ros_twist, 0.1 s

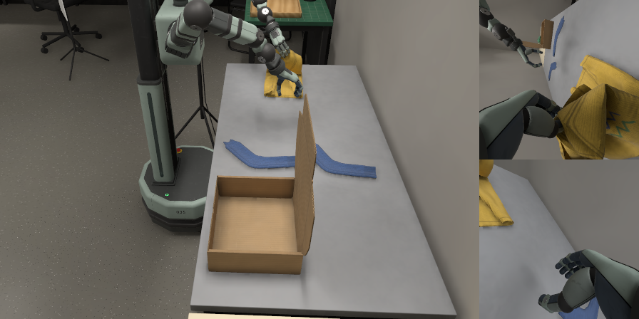R 490 -304 920, 0 0 -100, 99 17 0, 50, tips 12 8 104, 18 70 105, 3 70 105, -11 71 102. L 497 67 911, 54 -2 -84, -9 99 -8, 0, tips 14 -32 105, 18 -46 106, 3 -44 106, -11 -39 102. Base. Camera 351 -1695 1702, -3 78 -63, 100 3 0

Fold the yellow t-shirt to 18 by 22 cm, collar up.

right_twist: {linear: {x: 0.000, y: 0.000, z: 0.000}, angular: {x: 0.00, y: 0.00, z: 0.00}}
right_gripper: {position: 0.050}
right_thumb: {thumb_x: 0.000, thumb_y: 0.000, thumb_z: 0.000}
right_index: {index_x: 0.000, index_y: 0.000, index_z: 0.000}
right_middle: {middle_x: 0.000, middle_y: 0.000, middle_z: 0.000}
right_ring: {ring_x: 0.000, ring_y: 0.000, ring_z: 0.000}
left_twist: {linear: {x: -0.009, y: -0.112, z: -0.047}, angular: {x: 0.39, y: -0.03, z: 0.00}}
left_gripper: {position: 0.000}
left_thumb: {thumb_x: 0.000, thumb_y: 0.000, thumb_z: 0.000}
left_index: {index_x: 0.000, index_y: 0.000, index_z: 0.000}
left_middle: {middle_x: 0.000, middle_y: 0.000, middle_z: 0.000}
left_ring: {ring_x: 0.000, ring_y: 0.000, ring_z: 0.000}
cmd_vel: {linear: {x: 0.000, y: 0.000}, angular: {z: 0.00}}
